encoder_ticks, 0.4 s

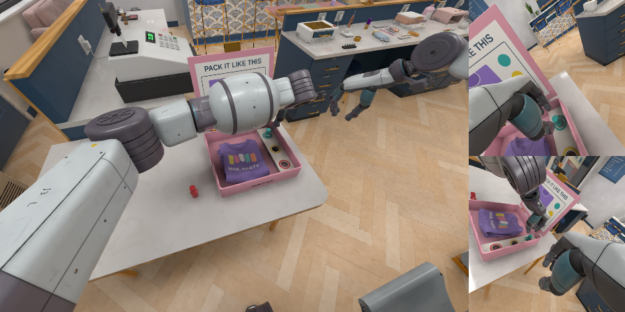R joints 105 100 -87 111 104 -50 -25, 545 -565 213, 0 0 -100, 87 50 0, 25, tips 21 35 154, 30 81 155, 6 81 154. L joints 98 -10 -89 79 36 -91 89, 678 -365 121, 2 0 -100, -100 -3 -2, 26, tips 21 -35 153, 30 -81 154, 6 -81 155. Torso joints 468. Base. Head -20 52. Camera 193 -26 620, 58 -21 -79, -34 -94 0
3243,3185,1064,3308,3234,1481,1763,25,21,35,154,30,81,155,6,81,154,3168,1935,1039,2944,2456,1018,3065,26,21,-35,153,30,-81,154,6,-81,155,468,0,0,2048,1820,2639

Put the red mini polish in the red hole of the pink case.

3243,3185,1063,3309,3234,1482,1763,25,22,35,154,30,81,155,6,80,155,3172,2001,1046,3050,2468,998,3058,28,21,-33,153,30,-82,154,6,-83,155,468,0,0,2048,1822,2639
